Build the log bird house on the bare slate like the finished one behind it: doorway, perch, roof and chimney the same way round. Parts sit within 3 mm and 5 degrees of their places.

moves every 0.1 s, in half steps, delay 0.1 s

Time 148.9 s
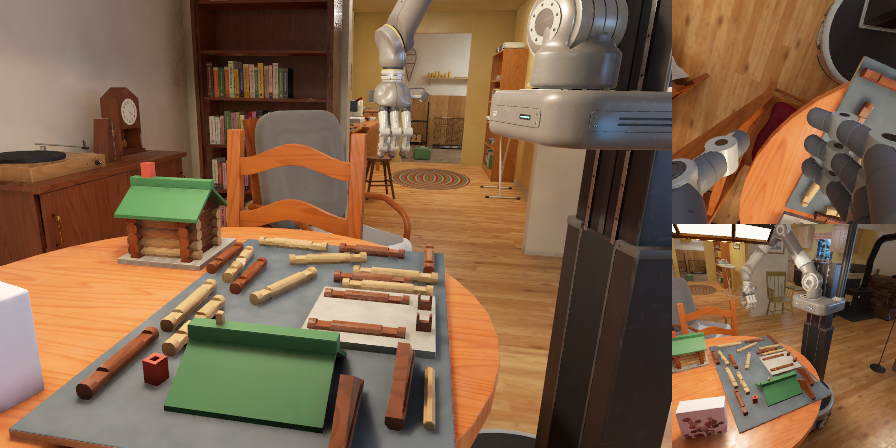C515 R535540580500600500513500401053t500453676i530530678m500530678r470530678e574401522

Rt500512500
Rt500512500i500498500m500498500r500498500
Rt500503499i500497499m500497499r500497499
Rt500510497i500493498m500493498r500493498
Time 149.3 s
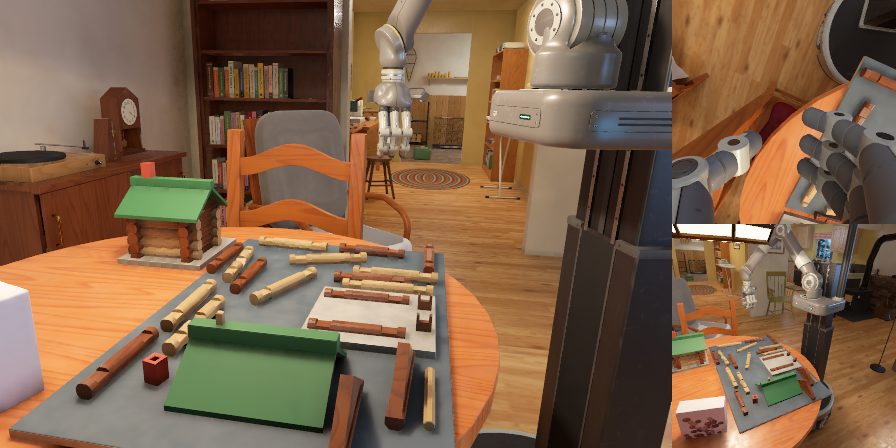C515 R535540580500600500513500401037t500466676i530526678m500526678r470526678e574401522

Rt500502500i500499500m500499500r500499500
R500504500t500510498i500497499m500497499r500497499
R500516500t500499501i500503501m500503501r500503501e500516500
R500530500t500500501i500503501m500503501r500503501e500530497
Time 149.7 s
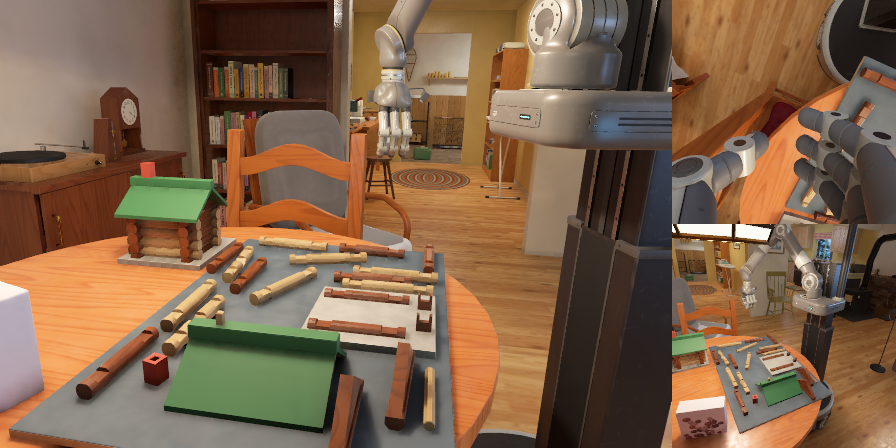C515 R535540580500600500513500401027t500472675i530523677m500523677r470523677e574401522

R501540499e500540500
R500546500e498542504
R500548500e498542504
R500542500e500540500
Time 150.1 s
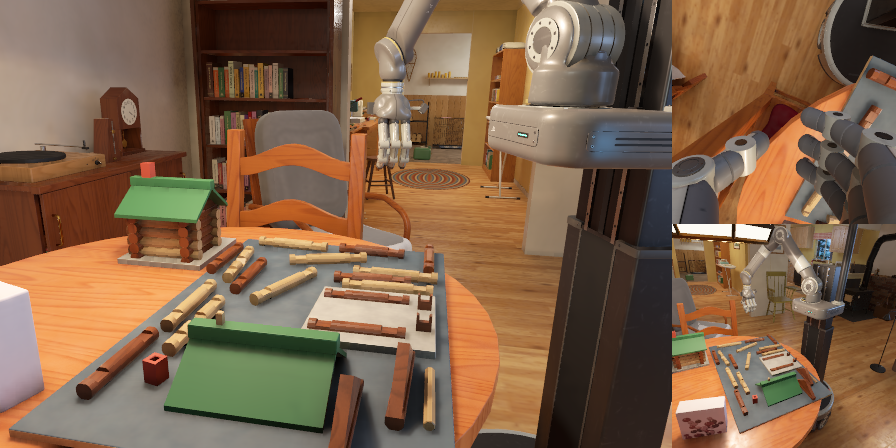C515 R535549580500600500513500401030t500472676i530525678m500525678r470525678e573409523

R500540500e500540500
R500536500e501538499
R500538500e501538499
R500538500e499538499
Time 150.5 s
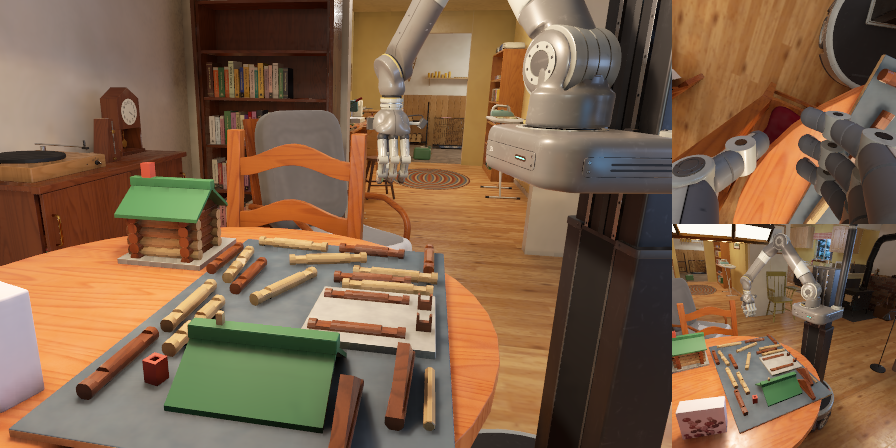C515 R535558580500600500513500401030t500472676i530525678m500525678r470525678e573418523

R501540499e500538500
R500538500e500538500
R500536500e501538499
R500536500e500538497
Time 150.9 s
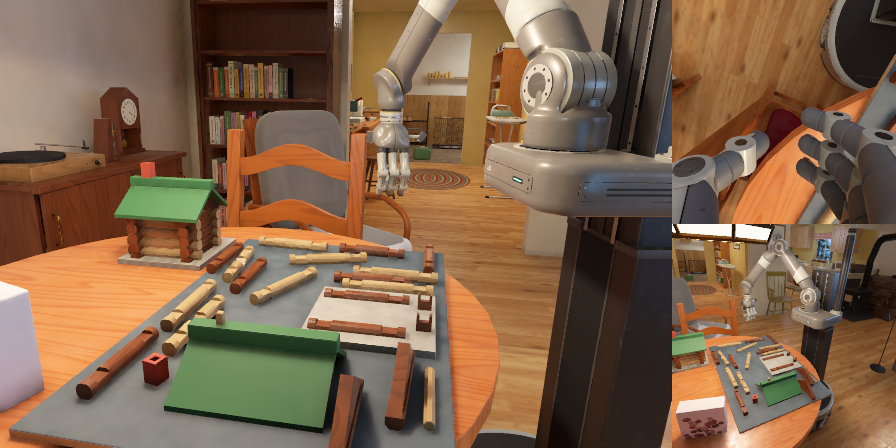C515 R535567580500600500513500401030t500472676i530525678m500525678r470525678e573427523

R500540500e500540500
R500540500e500540500
R500534500e502536496
R499522499e503530492
